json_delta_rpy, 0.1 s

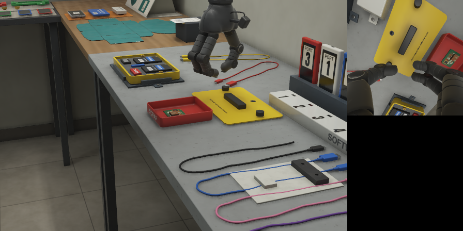R 464 -781 921, 0 2 -100, -93 37 1, 32, tips 0 -28 158, 15 26 159, -15 26 159. Base. Camera -637 -1195 1278, 83 41 -37, 44 -90 -1

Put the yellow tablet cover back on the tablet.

{"arm": {"position": {"x": -6.4, "y": -13.8, "z": -4.4}, "rotation": {"roll": 0.2, "pitch": 0.0, "yaw": -4.7}, "grip": 0.23}}
